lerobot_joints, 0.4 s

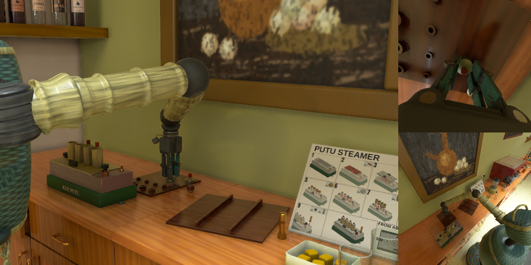R joints 99 9 61 74 -72 -67 -32, 842 98 43, -1 0 -100, 100 2 -1, 28. Torso joints 727. Base. Camera -324 -1175 536, 71 68 -19, 69 -72 1
{"j1.pos": 98.6, "j2.pos": 8.6, "j3.pos": 61.3, "j4.pos": 73.5, "j5.pos": -72.4, "j6.pos": -66.7, "j7.pos": -32.2, "grip.pos": 25, "t1.pos": 726.5, "forward.pos": 0.0, "left.pos": 0.0, "turn_left.pos": 0.0}

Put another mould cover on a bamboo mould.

{"j1.pos": 98.5, "j2.pos": 8.6, "j3.pos": 61.2, "j4.pos": 73.5, "j5.pos": -72.4, "j6.pos": -66.7, "j7.pos": -32.3, "grip.pos": 6, "t1.pos": 726.5, "forward.pos": 0.0, "left.pos": 0.0, "turn_left.pos": 0.0}
